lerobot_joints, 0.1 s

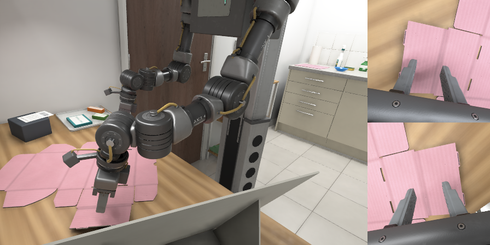R joints 5 4 -29 93 5 -82 40, 463 -124 57, 27 2 -96, -26 -96 -9, 45. L joints 25 6 15 61 -44 -74 10, 589 298 56, 20 -17 -96, -31 -94 10, 41. Torso joints 945. Base. Camera 611 764 468, -42 -82 -40, -90 43 6
{"right_j1.pos": 5.0, "right_j2.pos": 3.7, "right_j3.pos": -28.5, "right_j4.pos": 93.5, "right_j5.pos": 4.8, "right_j6.pos": -81.9, "right_j7.pos": 39.9, "right_grip.pos": 41, "left_j1.pos": 25.1, "left_j2.pos": 5.8, "left_j3.pos": 15.2, "left_j4.pos": 61.2, "left_j5.pos": -44.4, "left_j6.pos": -73.7, "left_j7.pos": 10.2, "left_grip.pos": 37, "t1.pos": 944.6, "forward.pos": 0.0, "left.pos": 0.0, "turn_left.pos": 0.0}

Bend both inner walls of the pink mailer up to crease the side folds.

{"right_j1.pos": 4.8, "right_j2.pos": 2.0, "right_j3.pos": -23.4, "right_j4.pos": 92.1, "right_j5.pos": 2.5, "right_j6.pos": -84.3, "right_j7.pos": 36.9, "right_grip.pos": 77, "left_j1.pos": 27.2, "left_j2.pos": 7.4, "left_j3.pos": 11.4, "left_j4.pos": 57.1, "left_j5.pos": -40.8, "left_j6.pos": -73.6, "left_j7.pos": 9.9, "left_grip.pos": 73, "t1.pos": 944.7, "forward.pos": 0.0, "left.pos": 0.0, "turn_left.pos": 0.0}
